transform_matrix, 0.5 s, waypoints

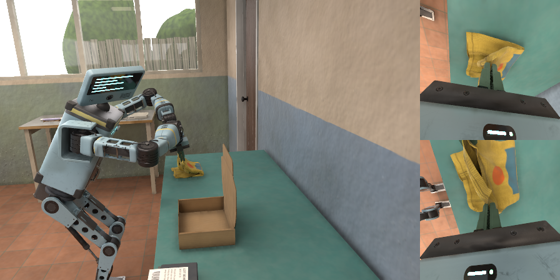R 536 -32 109, 18 24 -95, 98 7 20, 3. L 519 92 109, 22 -20 -95, 97 13 20, 3. Base. Camera 537 -1747 693, 9 96 -27, 99 -10 -3
right matrix: -0.117 0.977 0.177 0.536 0.967 0.072 0.242 -0.032 0.224 0.199 -0.954 0.109; gripper: 0.003
left matrix: -0.081 0.972 0.219 0.519 0.971 0.126 -0.201 0.092 -0.223 0.197 -0.955 0.109; gripper: 0.003
base: 0.000 0.000 0.000

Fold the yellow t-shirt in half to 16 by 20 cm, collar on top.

right matrix: -0.125 0.963 0.239 0.577 0.967 0.064 0.246 -0.028 0.222 0.262 -0.939 0.131; gripper: 0.002
left matrix: -0.073 0.957 0.281 0.561 0.972 0.131 -0.193 0.095 -0.222 0.259 -0.940 0.133; gripper: 0.001
